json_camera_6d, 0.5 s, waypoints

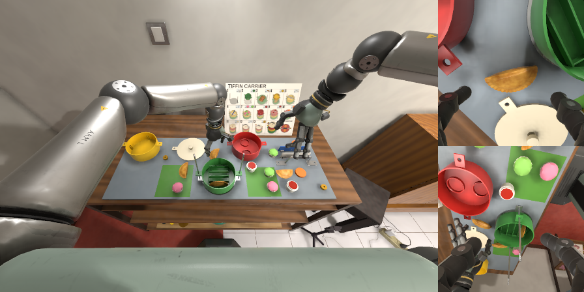R 243 -41 558, -38 59 71, 25 80 -54, 70, tips 0 -45 145, 23 102 129, 0 43 147, -23 103 129. L -18 4 769, -1 63 78, -62 61 -49, 95, tips 0 57 145, 23 -101 130, 0 -55 147, -23 -102 130. Base. Head 0 52. Camera 699, 0 -61 -79
{"right": {"position": [0.243, -0.041, 0.558], "rotation": [0.892, 0.032, 0.450, 0.246, 0.803, -0.543], "gripper": 0.070, "thumb": [0.000, -0.045, 0.145], "index": [0.023, 0.102, 0.129], "middle": [0.000, 0.043, 0.147], "ring": [-0.023, 0.103, 0.129]}, "left": {"position": [-0.018, 0.004, 0.769], "rotation": [0.781, 0.491, -0.386, -0.624, 0.606, -0.493], "gripper": 0.095, "thumb": [0.000, 0.057, 0.145], "index": [0.023, -0.101, 0.130], "middle": [0.000, -0.055, 0.147], "ring": [-0.023, -0.102, 0.130]}, "base": [0.000, 0.000, 0.000], "head": [-0.001, 0.907]}

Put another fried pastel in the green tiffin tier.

{"right": {"position": [0.243, -0.041, 0.558], "rotation": [0.892, 0.031, 0.451, 0.246, 0.803, -0.542], "gripper": 0.069, "thumb": [0.000, -0.044, 0.145], "index": [0.023, 0.102, 0.129], "middle": [0.000, 0.043, 0.147], "ring": [-0.023, 0.103, 0.129]}, "left": {"position": [-0.019, 0.015, 0.781], "rotation": [0.916, 0.317, -0.244, -0.400, 0.726, -0.559], "gripper": 0.096, "thumb": [0.000, 0.057, 0.145], "index": [0.023, -0.103, 0.129], "middle": [0.000, -0.056, 0.147], "ring": [-0.023, -0.104, 0.129]}, "base": [0.000, 0.000, 0.000], "head": [0.001, 0.907]}
